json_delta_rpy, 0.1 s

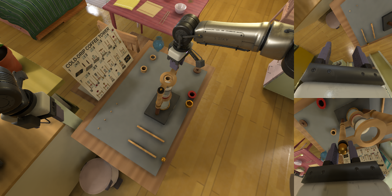R 598 -250 332, 0 0 -100, -56 83 0, 30. L 435 239 416, 0 0 -100, 3 -100 0, 61. Base. Head -15 63. Camera 221 -16 837, 43 -11 -89, -25 -97 0

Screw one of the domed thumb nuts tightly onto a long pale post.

{"right": {"rotation": {"roll": 0.0, "pitch": 0.0, "yaw": 11.4}}}
